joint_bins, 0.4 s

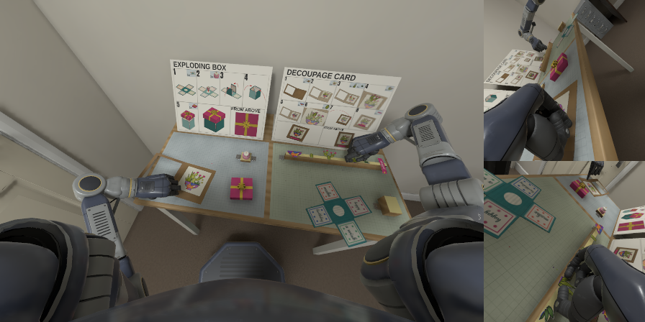R joints 57 71 -68 35 94 -105 -118, 471 -457 30, 0 0 -100, -10 99 0, 5, tips 18 34 106, 18 64 107, 6 44 65, -10 41 58, -22 41 52. L joints 107 17 -74 105 76 -108 -100, 340 247 14, 31 -24 -92, -3 96 -27, 0, tips 21 -44 80, 17 -48 124, 6 -44 74, -10 -40 66, -22 -38 60. Torso joints 532. Base. Head 0 56. Camera 103 -1 581, 56 0 -83, 0 -100 0

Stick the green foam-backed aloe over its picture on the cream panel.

132 129 130 140 129 124 137 5 128 128 128 128 128 128 128 128 128 128 128 128 128 128 128 128 128 128 128 128 128 128 0 128 128 128 129 129 128 128 128 128 128 128 128 128 128 128 128 128 128 128 128 128
